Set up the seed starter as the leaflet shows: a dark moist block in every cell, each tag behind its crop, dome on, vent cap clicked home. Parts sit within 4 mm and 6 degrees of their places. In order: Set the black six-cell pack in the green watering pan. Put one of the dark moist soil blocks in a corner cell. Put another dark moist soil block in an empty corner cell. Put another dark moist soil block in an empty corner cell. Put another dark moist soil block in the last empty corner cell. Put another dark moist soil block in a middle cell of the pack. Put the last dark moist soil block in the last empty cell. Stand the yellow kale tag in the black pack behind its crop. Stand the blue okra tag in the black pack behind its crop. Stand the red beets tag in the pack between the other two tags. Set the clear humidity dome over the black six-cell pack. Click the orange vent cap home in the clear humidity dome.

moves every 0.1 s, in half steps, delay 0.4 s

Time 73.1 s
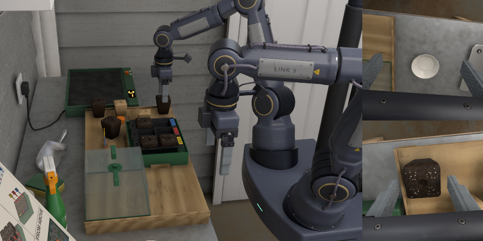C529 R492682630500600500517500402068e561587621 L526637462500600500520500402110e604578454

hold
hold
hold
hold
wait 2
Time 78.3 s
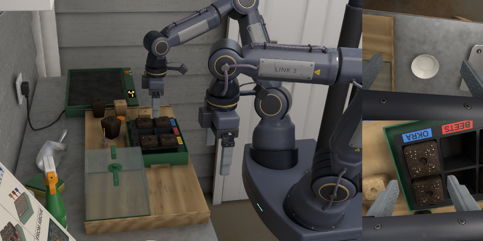C529 R483670582500600500502500400068e551588615 L526637462500600500520500402110e604578454

R442494501501534502500
R442496501501534502500
R440496500500536500500
R440494500500536500500
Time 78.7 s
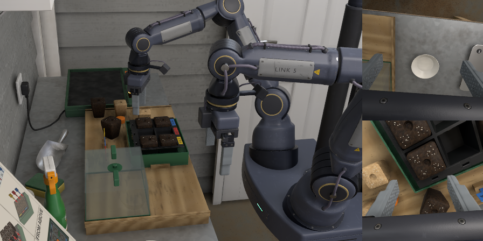C529 R472669582500600500478500403068e542592614 L526637462500600500520500402110e604578454

R445494499500532502500
R459496499500524502500
R473498500500518502500
R487498501
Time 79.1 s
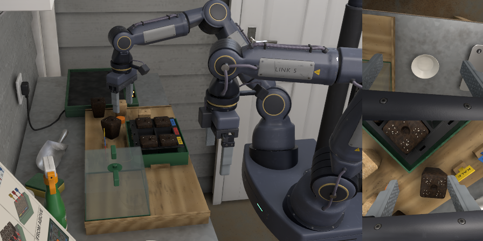C529 R458668582501600500453500412068e532598610 L526637462500600500520500402110e604578454

hold
hold
R502514499
R502534499500498500500
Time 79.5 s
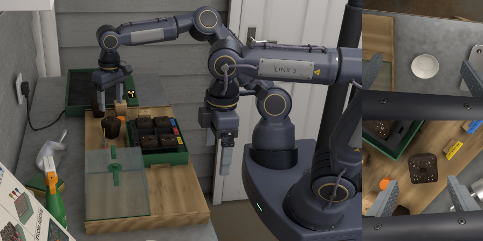C529 R450668582500600500438500421068e524602606 L526637462500600500520500402110e604578454

R502550500500496498500
R502556500500496500500e487520511
R502550500
R502536500
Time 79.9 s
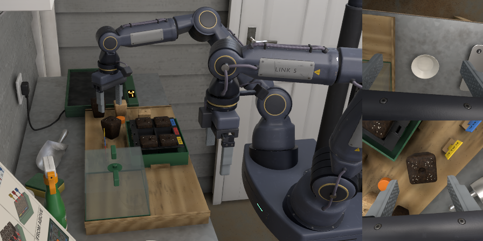C529 R449670582500600500438500421068e524603606 L526637462500600500520500402110e604578454

R502516499
hold
hold
R502498500
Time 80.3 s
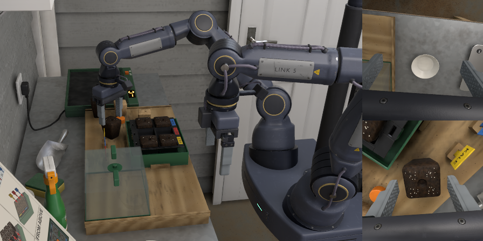C529 R449682582500600500440500420068e522606608 L526637462500600500520500402110e604578454

R502498500500500500477
hold
hold
hold
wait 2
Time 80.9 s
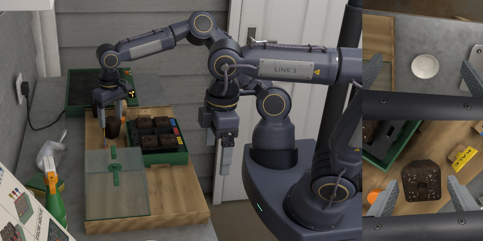C529 R449683582500600500440500420068e521607608 L526637462500600500520500402110e604578454

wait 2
R502478500
R504454499
R509428498500502500500
R518414494500506500500
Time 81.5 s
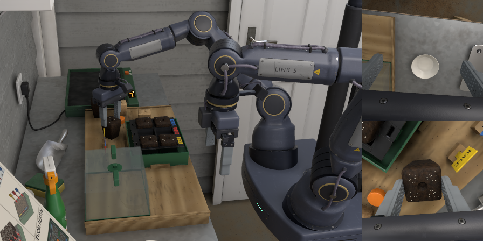C529 R449683582500600500440500420051e521607608 L526637462500600500520500402110e604578454

R542428487500518500500
R564454480500530500500
R575474477500534500500
R578484475500536500500e553462509
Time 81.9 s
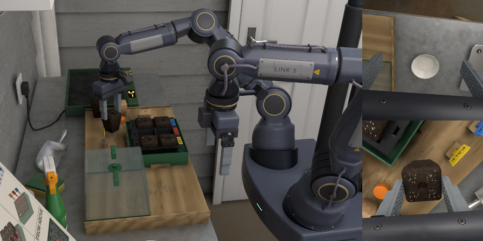C529 R450672582500600500439500421051e525602607 L526637462500600500520500402110e604578454

R575490477500534500500
R575490477500534500500
R576490475499534498500
R578488475499536498500
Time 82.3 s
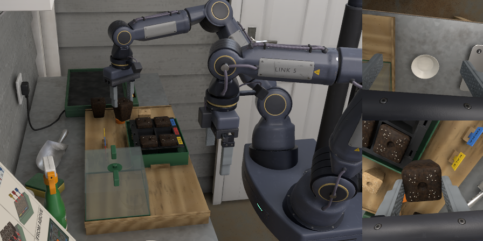C529 R462663578500600500425500434051e535594607 L526637462500600500520500402110e604578454

R578490475500536500500
R571494478500532500500
R555504484500524500500
R535514490500516500500
